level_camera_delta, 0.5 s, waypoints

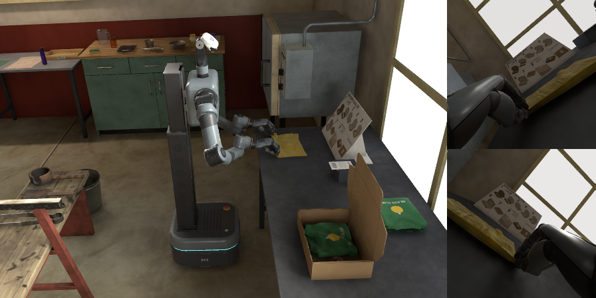R 254 1180 2076, 61 79 -1, 79 -61 -1, 0, tips 15 37 124, 24 50 125, 6 53 125, -13 52 121. L 253 1177 2310, 62 78 -2, -78 63 0, 0, tips 16 -37 123, 24 -51 125, 6 -51 124, -13 -53 121. Base. Camera 1210, -2 48 87, 100 4 0

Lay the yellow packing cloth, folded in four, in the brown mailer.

R497502500500500500523t502490500i502517500m500513500r499515500 L497502500501500500523t501510500i502484500m500484501r498486499 B500500500
